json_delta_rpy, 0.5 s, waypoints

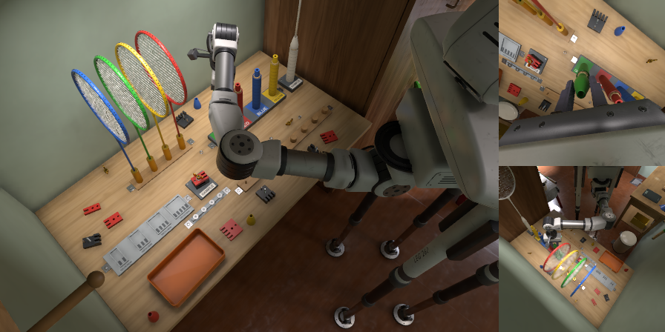R 674 -359 241, 18 0 -98, 2 -100 0, 28. Base. Camera 574 429 1092, 0 -52 -85, -100 0 0

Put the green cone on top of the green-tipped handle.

{"arm": {"position": {"x": 1.0, "y": 0.0, "z": -25.5}, "grip": 0.22}, "base": {"forward": -0.1, "left": 0.1, "turn_left": 0.0}}
